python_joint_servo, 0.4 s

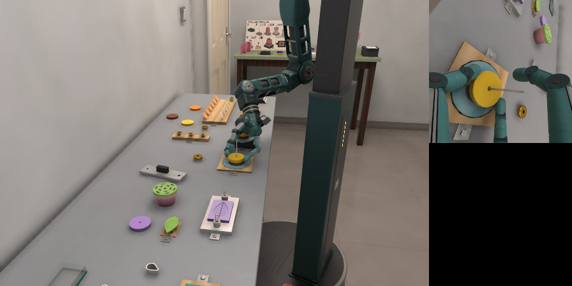R joints -61 -22 110 44 -81 13, 108 313 49, 4 81 -59, 88 25 40, 58, tips 0 -41 152, 26 15 150, -36 21 152. Torso joints 772. Base. Camera -411 1268 560, 49 -78 -40, -85 -53 -1
arm.servo_j([-1.063, -0.384, 1.925, 0.770, -1.411, 0.223])
arm.gripper.move(0.058)
arm.move_thumb(0.000, -0.041, 0.152)
arm.move_index(0.026, 0.015, 0.150)
arm.move_middle(-0.036, 0.021, 0.152)
torso.move(0.772)
base.move(0.000, 0.000, 0.000)

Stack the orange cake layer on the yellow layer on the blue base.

arm.servo_j([-1.064, -0.393, 2.049, 0.761, -1.492, 0.302])
arm.gripper.move(0.093)
arm.move_thumb(0.000, -0.057, 0.152)
arm.move_index(0.047, 0.027, 0.152)
arm.move_middle(-0.050, 0.029, 0.152)
